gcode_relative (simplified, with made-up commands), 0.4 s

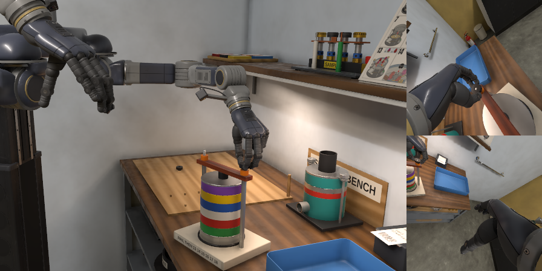R 340 -431 474, 0 0 -100, 100 0 0, 96, tips 15 -12 123, 21 106 124, 4 106 125, -13 107 122, -28 104 102. L 601 -51 271, 0 1 -100, -61 79 1, 20, tips 16 -30 124, 25 -65 125, 6 -64 125, -10 -41 58, -21 -40 53. Base. Camera 683 -1071 589, -18 95 -24, 98 19 2

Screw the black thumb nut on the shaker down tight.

T2 G91 G1 X0.5 Y-0.3 Z0.1 A0.0 B-0.1 C-33.6 S5.2
T2 M100 (thumb) -0.5 1.2 0.7
T2 M100 (ring) -0.8 -1.4 -1.9
T2 M100 (little) -0.4 -0.9 -0.7
